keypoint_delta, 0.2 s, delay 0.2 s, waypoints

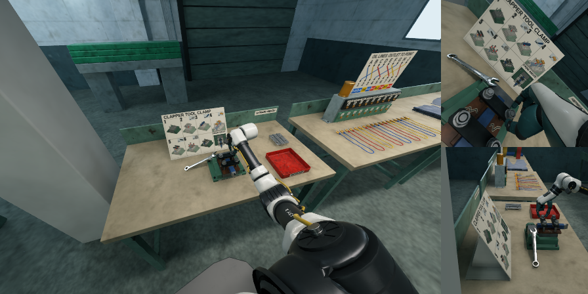R 69 575 640, 3 100 1, -45 0 89, 14, tips 16 26 124, 15 67 125, 6 43 70, -10 40 62, -21 40 56. Base. Camera 1568, 0 65 76, 100 0 0

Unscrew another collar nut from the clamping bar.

R522503495429498505491498515t500500500i500500500m500500504r500500504l500500503
